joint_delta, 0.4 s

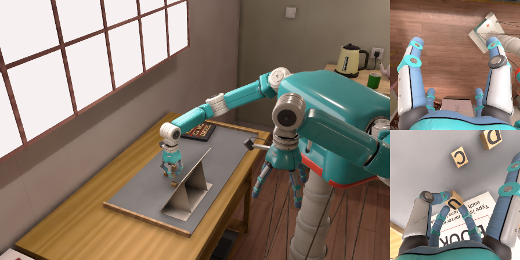R joints 46 44 -42 70 61 -87 -121, 528 -360 70, 0 -1 -100, -82 57 -1, 22, tips 0 -19 123, 99 0 106, 0 17 123, -23 0 123. L joints 93 68 -59 88 -74 112 -45, 465 319 461, 0 0 -100, 0 -100 0, 126, tips 0 73 123, 73 0 123, 0 -73 123, -73 0 123. Torso joints 529. Base. Camera 941 907 1043, -33 -80 -49, -92 39 -2

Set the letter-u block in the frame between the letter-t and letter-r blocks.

R350610606642490486893485t500505498i500500500m500492496r500500500 L500500500501500500501500 B500500500
